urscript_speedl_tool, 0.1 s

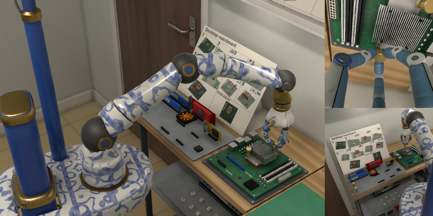R 359 1132 1384, 1 100 -1, -33 1 95, 15, tips 0 -14 146, 14 8 146, -14 8 146. Base. Camera 1212, -2 57 82, 100 4 0

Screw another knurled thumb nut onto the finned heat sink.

speedl(in_tool([0.005, 0.002, 0.013, 0.00, 0.00, 0.00]), a=5)
rq_move(254)
set_thumb([0.000, 0.000, 0.000])
set_index([0.000, 0.000, 0.000])
set_middle([0.000, 0.000, 0.000])
set_base([0.000, 0.000, 0.00])
